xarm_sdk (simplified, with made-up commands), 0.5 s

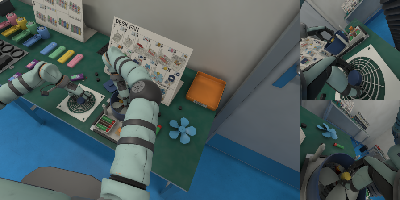R 523 -115 81, 0 1 -100, -87 -49 0, 18, tips 13 24 104, 18 56 106, 4 53 105. L 518 119 17, 0 -1 -100, -8 100 -1, 54, tips 13 -6 104, 18 -72 105, 4 -72 105. Base. Camera 127 -276 738, 54 7 -84, 19 -98 4
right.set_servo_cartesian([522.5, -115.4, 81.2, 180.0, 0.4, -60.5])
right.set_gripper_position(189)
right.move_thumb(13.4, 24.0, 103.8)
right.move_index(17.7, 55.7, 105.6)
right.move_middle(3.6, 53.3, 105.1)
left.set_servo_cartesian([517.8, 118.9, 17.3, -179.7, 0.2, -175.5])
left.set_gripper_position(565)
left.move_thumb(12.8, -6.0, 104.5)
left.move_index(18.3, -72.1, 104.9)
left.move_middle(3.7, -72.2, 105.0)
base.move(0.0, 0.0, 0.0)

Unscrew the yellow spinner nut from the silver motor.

right.set_servo_cartesian([522.1, -116.3, 81.9, 179.9, 0.1, 1.4])
right.set_gripper_position(32)
right.move_thumb(13.9, 37.7, 100.0)
right.move_index(17.1, 44.7, 102.4)
right.move_middle(3.2, 49.5, 103.0)
left.set_servo_cartesian([517.5, 118.9, 17.6, -179.8, 0.2, -175.5])
left.set_gripper_position(569)
left.move_thumb(12.8, -5.8, 104.5)
left.move_index(18.3, -72.3, 104.9)
left.move_middle(3.7, -72.4, 105.1)
